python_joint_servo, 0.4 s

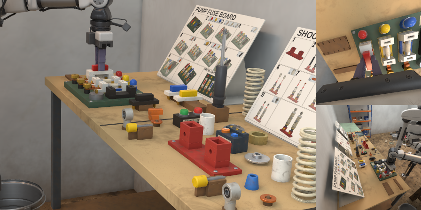R joints -46 92 83 116 86 96 145, 669 -90 842, 1 0 -100, -57 -82 -1, 17. Torso joints 528. Base. Camera -728 -1085 1208, 84 46 -28, 50 -87 6
arm.servo_j([-0.804, 1.600, 1.443, 2.024, 1.494, 1.672, 2.529])
arm.gripper.move(0.017)
torso.move(0.528)
base.move(0.000, 0.000, 0.000)

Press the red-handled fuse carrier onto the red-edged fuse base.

arm.servo_j([-0.807, 1.598, 1.451, 2.029, 1.499, 1.665, 2.528])
arm.gripper.move(0.000)
torso.move(0.527)
